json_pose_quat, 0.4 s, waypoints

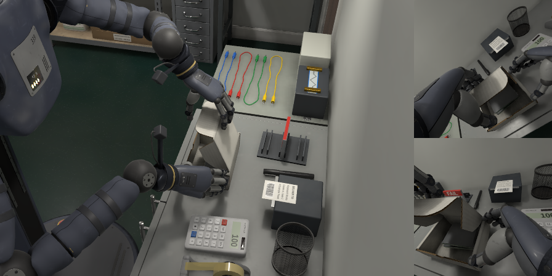R 508 -26 69, 11 76 -64, 99 -16 -2, 84, tips 15 -2 124, 21 96 126, 4 97 125, -13 97 122, -27 96 107. L 503 67 160, -1 0 -100, -98 20 1, 77, tips 15 -2 125, 21 -94 125, 4 -93 125, -12 -93 122, -28 -93 108. Camera 592 -794 883, -8 74 -67, 99 10 0
{"right": {"position": [0.508, -0.026, 0.069], "rotation": [0.285, -0.692, -0.582, -0.318], "gripper": 0.084, "thumb": [0.015, -0.002, 0.124], "index": [0.021, 0.096, 0.126], "middle": [0.004, 0.097, 0.125], "ring": [-0.013, 0.097, 0.122], "little": [-0.027, 0.096, 0.107]}, "left": {"position": [0.503, 0.067, 0.160], "rotation": [0.003, 0.631, -0.776, -0.004], "gripper": 0.077, "thumb": [0.015, -0.002, 0.125], "index": [0.021, -0.094, 0.125], "middle": [0.004, -0.093, 0.125], "ring": [-0.012, -0.093, 0.122], "little": [-0.028, -0.093, 0.108]}}

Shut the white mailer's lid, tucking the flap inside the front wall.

{"right": {"position": [0.507, -0.027, 0.058], "rotation": [0.286, -0.697, -0.581, -0.308], "gripper": 0.085, "thumb": [0.008, -0.003, 0.123], "index": [0.018, 0.099, 0.124], "ring": [-0.012, 0.096, 0.122], "little": [-0.027, 0.097, 0.106]}, "left": {"position": [0.460, 0.072, 0.134], "rotation": [0.038, 0.630, -0.774, -0.044], "gripper": 0.075, "thumb": [0.015, -0.001, 0.125], "index": [0.021, -0.090, 0.125], "middle": [0.003, -0.091, 0.125], "little": [-0.027, -0.092, 0.109]}}
